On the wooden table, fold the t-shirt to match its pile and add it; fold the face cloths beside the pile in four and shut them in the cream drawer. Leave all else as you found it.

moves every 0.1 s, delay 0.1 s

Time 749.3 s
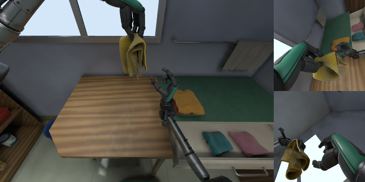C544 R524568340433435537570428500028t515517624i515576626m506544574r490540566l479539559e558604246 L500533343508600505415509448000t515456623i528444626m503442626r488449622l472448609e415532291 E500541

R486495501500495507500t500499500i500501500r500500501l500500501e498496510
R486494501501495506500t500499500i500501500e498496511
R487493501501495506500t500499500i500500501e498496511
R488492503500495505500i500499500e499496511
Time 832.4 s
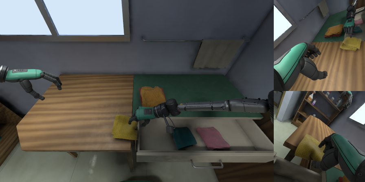C544 R500636321463593502407463505032t515514624i515580626m506544575r490540566l479539559e597552284 L408584330526597501427520435060t515491625i521416625m504416625r487416621l472413609e373536233 E500541

R484500503 B498484500
R485500502 B497484500
R484499501 B497484500
R484499501 B498484499
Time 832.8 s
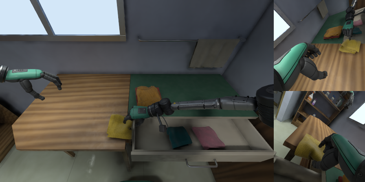C544 R493636322463593502407463506032t515514624i515580626m506544575r490540566l479539559e592553287 L408584330526597501427520435060t515491625i521416625m504416625r487416621l472413609e373536233 E500541

R485500502 B498485499
R485500503 B498486500
R486500502 B498486500
R486499502 B498486500
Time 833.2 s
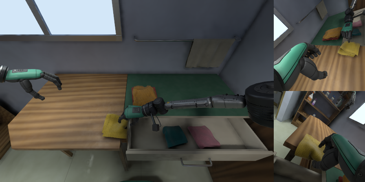C544 R487636323463593501407462506032t515514624i515580626m506544575r490540566l479539559e587553289 L408584330526597501427520435060t515491625i521416625m504416625r487416621l472413609e373536233 E500541

R487499502 B497487500
R488499502 B498487500
R488500501 B498487500
R488500501 B498488500
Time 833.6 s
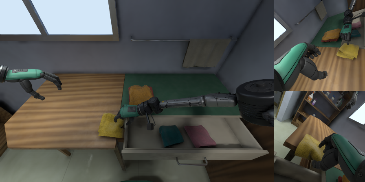C544 R481636324463593502407463506032t515514624i515580626m506544575r490540566l479539559e582554292 L408584330526597501427520435060t515491625i521416625m504416625r487416621l472413609e373536233 E500541

R488500501 B498489500
R489499502 B499490500
R490500501 B499491500
R491500501 B498491499
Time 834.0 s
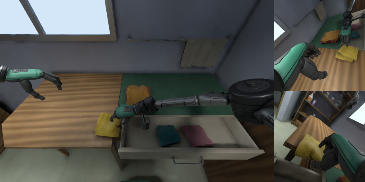C544 R476636325463593502407463506032t515514624i515580626m506544575r490540566l479539559e578555293 L408584330526597501427520435060t515491625i521416625m504416625r487416621l472413609e373536233 E500541

R492500501 B498491499
R493499501 B499492500
R493499501 B499493500
R493500501 B499494500
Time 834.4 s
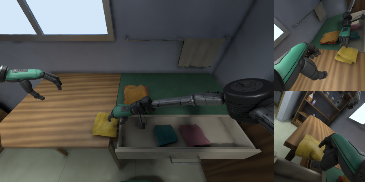C544 R472636325462593502407462506032t515514624i515580626m506544575r490540566l479539559e575555294 L408584330526597501427520435060t515491625i521416625m504416625r487416621l472413609e373536233 E500541

R494500501 B499494500
R495500501 B500495500
R496499500 B500496500
R497499500 B499497500
